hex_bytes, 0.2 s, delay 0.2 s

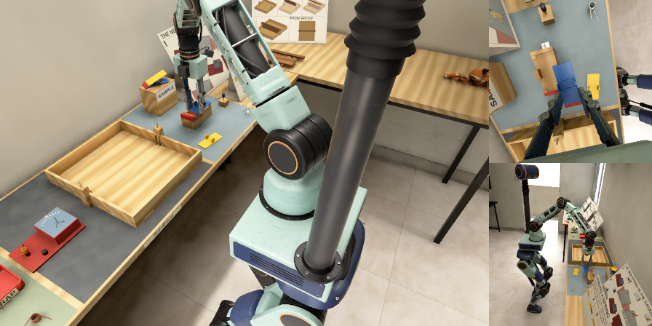R -172 619 985, 0 100 -1, 88 0 -47, 39. Base. Camera 732, 0 67 74, 100 0 0

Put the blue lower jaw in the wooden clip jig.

8097FC83680180180EC25800800800
